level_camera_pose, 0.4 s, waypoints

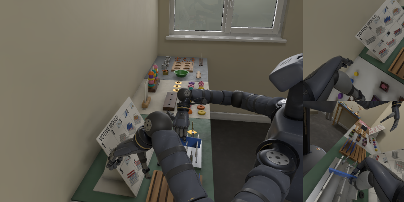R 158 713 1120, 5 100 -7, -26 -5 -96, 0, tips 15 38 124, 17 55 125, 6 44 70, -10 41 62, -21 40 56. L -66 536 671, 0 100 0, 85 0 -52, 96, tips 15 12 123, 21 -106 124, 4 -106 125, -13 -107 122, -28 -104 102. Base. Camera 813, 0 41 91, 100 1 0
R540678530505600493474495404000t500500500i500500500m500500500r500500500l500500500 L483634418500600500585500448096t500500500i500500500m500500500r500500500l500500500 B500500500

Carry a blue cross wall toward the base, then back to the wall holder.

R536669522504600491452494413000t500504499i500497499m500500501 L484634418
